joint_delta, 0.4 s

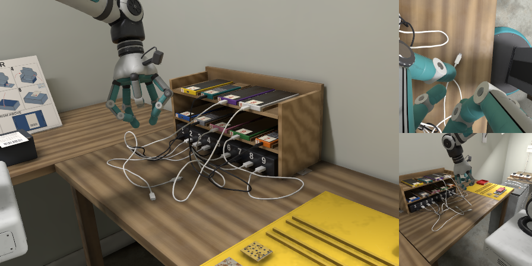R joints -15 2 113 160 -76 62, 460 19 191, -8 -37 -92, -77 62 -18, 46, tips 0 -30 133, -20 6 94, 18 24 133, -19 27 147, -31 -10 147. Torso joints 549. Base. Camera 165 -793 459, 45 83 -34, 86 -50 -7

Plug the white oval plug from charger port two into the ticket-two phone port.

R500500500500500500481t500500500i500500500m500500500r518475489l529510489
